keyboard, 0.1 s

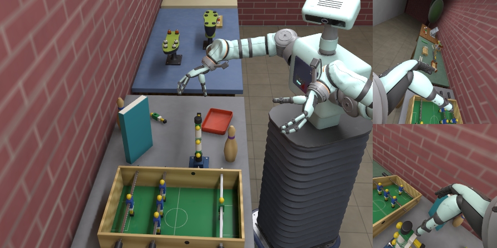R -1 826 1285, -14 91 -40, -98 -19 -11, 81, tips 13 -10 103, 18 89 104, 3 90 105. L 241 651 894, -96 27 2, -6 -29 96, 81, tips 13 10 103, 18 -89 104, 3 -89 105. Base. Camera 1185, -2 60 80, 100 3 0

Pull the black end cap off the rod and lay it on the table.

R> d5 f10 w4 i2 e2 l3
